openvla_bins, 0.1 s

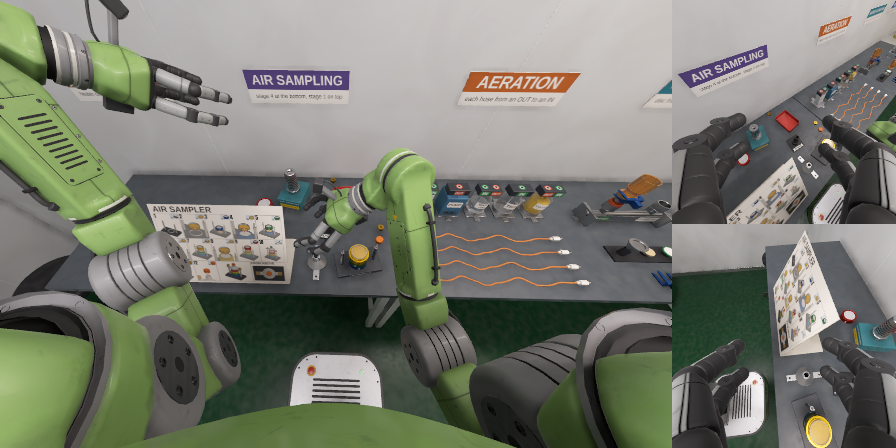R -63 9 528, -70 34 63, 11 -82 57, 86, tips 18 -51 147, 18 51 147, -18 51 146, -18 -51 147. L -235 -227 407, 56 -16 81, 73 56 -39, 85, tips 18 50 147, 18 -50 147, -18 -50 147, -18 50 147. Base. Camera 797, 0 -57 -82

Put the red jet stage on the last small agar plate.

129 129 127 128 128 128 175 128 128 128 128 128 128 128 128 128 128 128 128 129 128 127 128 128 128 172 128 128 128 128 128 128 128 128 128 128 128 128 130 130 128
